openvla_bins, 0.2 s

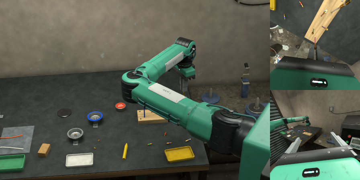R 789 31 1457, -64 -35 68, 76 -43 49, 110. L 216 -8 1991, 4 82 57, -43 -50 75, 7. Camera 1280, -4 -82 -57

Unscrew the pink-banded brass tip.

128 128 128 128 128 128 255 128 128 128 127 105 112 0
